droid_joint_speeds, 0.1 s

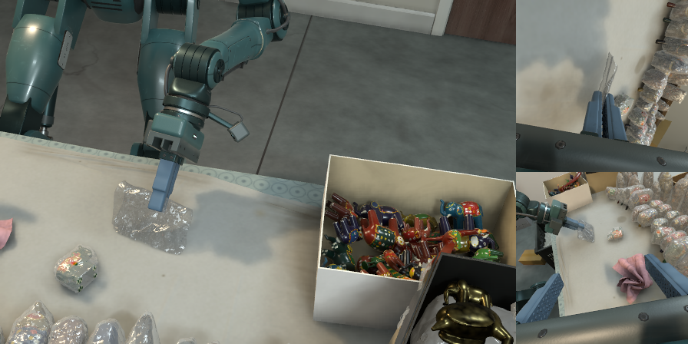R joints 17 32 -14 115 -101 73 -40, 447 -104 202, 27 82 -50, 95 -31 1, 110. L joints -7 19 -7 116 -164 59 94, 469 227 45, 72 -15 -68, 67 -14 73, 3. Torso joints 192. Camera 1125 401 699, -75 -4 -66, -11 99 6

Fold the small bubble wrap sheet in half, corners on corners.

[0.00, 0.00, 0.00, 0.00, 0.00, 0.00, 0.00, 0.00, 0.00, 0.01, 0.00, 0.01, 0.01, 0.01, 0.01, 0.98, 0.000]
